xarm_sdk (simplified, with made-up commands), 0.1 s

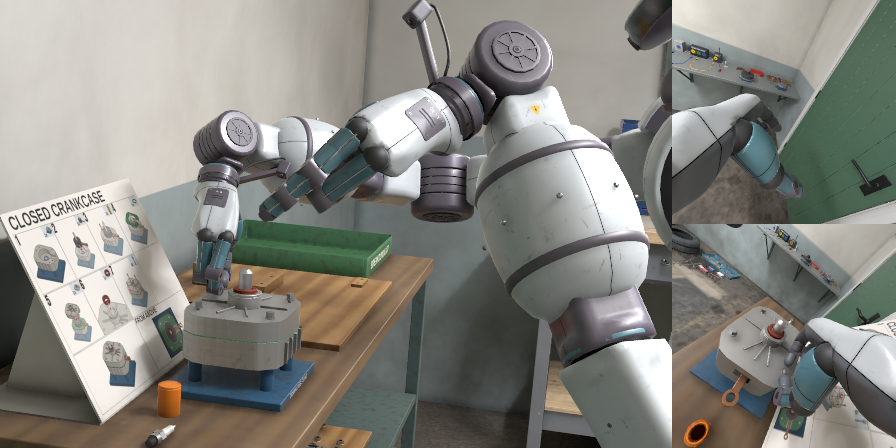R 790 28 982, 1 1 -100, -14 99 1, 8, tips 25 38 133, 26 79 135, 9 54 93. L 532 589 1232, 79 5 -61, 9 -100 4, 68, tips 21 2 153, 21 -118 155, 9 -54 93. Base. Camera 272 1553 1380, 21 -96 -17, -97 -23 7
right.set_servo_cartesian([789.7, 28.0, 981.7, 179.7, 0.4, -172.1])
right.set_gripper_position(58)
right.move_thumb(24.5, 38.1, 132.8)
right.move_index(26.2, 79.3, 135.0)
right.move_middle(8.7, 54.0, 92.9)
left.set_servo_cartesian([531.8, 588.6, 1232.0, 176.6, -52.5, 7.7])
left.set_gripper_position(486)
left.move_thumb(21.2, 2.4, 153.4)
left.move_index(21.1, -118.2, 154.5)
left.move_middle(8.8, -53.9, 92.9)
base.move(0.0, 0.0, 0.0)

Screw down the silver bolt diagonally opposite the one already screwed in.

right.set_servo_cartesian([789.7, 29.9, 982.7, 179.9, 0.2, -160.4])
right.set_gripper_position(19)
right.move_thumb(23.5, 42.1, 132.8)
right.move_index(26.2, 74.7, 135.0)
right.move_middle(8.0, 54.0, 92.7)
left.set_servo_cartesian([531.9, 589.2, 1231.6, 176.5, -52.5, 7.7])
left.set_gripper_position(484)
left.move_thumb(21.2, 1.5, 153.4)
left.move_index(21.2, -117.8, 154.2)
left.move_middle(8.8, -53.9, 93.0)
base.move(0.0, 0.1, 0.0)
